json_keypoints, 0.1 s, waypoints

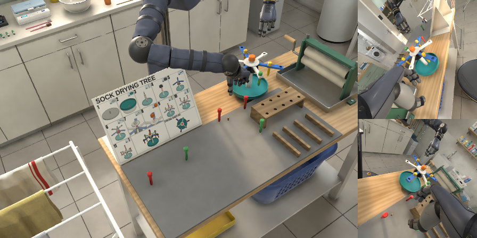R 409 -321 1071, 0 2 -100, 12 99 2, 52, tips 15 13 124, 24 80 125, 6 81 125, -10 40 65, -21 39 59. L 404 159 1061, 0 0 -100, -20 98 0, 35, tips 15 -22 124, 23 -72 125, 6 -72 125, -10 -40 66, -21 -39 60. Base. Camera 685 -1386 1984, -32 63 -71, 91 41 -5
{"right": {"points": [408.1, -322.5, 1190.7, 404.2, -356.4, 1070.2, 413.0, -285.0, 1071.3], "thumb": [14.9, 13.1, 124.4], "index": [24.1, 79.7, 125.4], "middle": [6.3, 80.6, 125.5], "ring": [-10.0, 39.8, 65.0], "little": [-21.4, 39.4, 59.1]}, "left": {"points": [404.5, 158.9, 1181.4, 399.0, 185.6, 1061.3, 409.8, 131.6, 1061.4], "thumb": [14.8, -21.7, 124.2], "index": [23.4, -71.6, 125.4], "middle": [5.8, -72.0, 125.3], "ring": [-9.8, -40.0, 65.8], "little": [-21.1, -38.8, 59.7]}, "base": [0.0, 0.0, 0.000]}

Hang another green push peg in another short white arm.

{"right": {"points": [367.8, -430.9, 1168.0, 361.9, -465.6, 1047.8, 372.9, -394.9, 1048.1], "thumb": [15.0, 13.8, 124.4], "index": [24.1, 79.0, 125.4], "ring": [-10.0, 39.9, 64.6], "little": [-21.7, 39.7, 58.5]}, "left": {"points": [405.6, 159.7, 1181.5, 399.2, 185.9, 1061.4, 410.0, 131.9, 1061.7], "thumb": [14.0, -22.3, 124.3], "index": [23.4, -71.8, 125.4], "ring": [-9.8, -40.0, 65.6], "little": [-20.9, -38.7, 59.8]}, "base": [0.0, -0.1, 0.000]}
